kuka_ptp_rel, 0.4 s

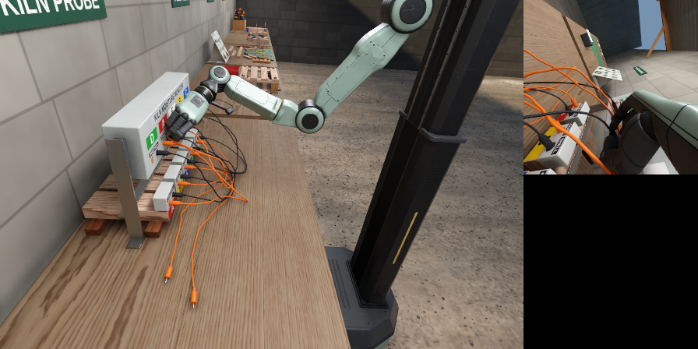R joints 5 27 86 55 -80 -97, 744 121 216, 59 23 -78, -2 96 27, 4, tips 23 39 128, 25 72 129, 8 52 88, -13 48 79. Torso joints 749. Base. Camera 490 940 622, -3 -85 -53, -100 0 6

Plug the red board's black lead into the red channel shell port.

PTP_REL {A1 0.49, A2 -1.12, A3 1.84, A4 0.18, A5 -0.79, A6 0.36}
GRIP(11.5)
SET_thumb({thumb_x -0.3, thumb_y -1.3, thumb_z 0.6})
SET_index({index_x -1.2, index_y 0.7, index_z 0.7})
SET_base({forward 0.0, left 0.0, turn_left 0.03})
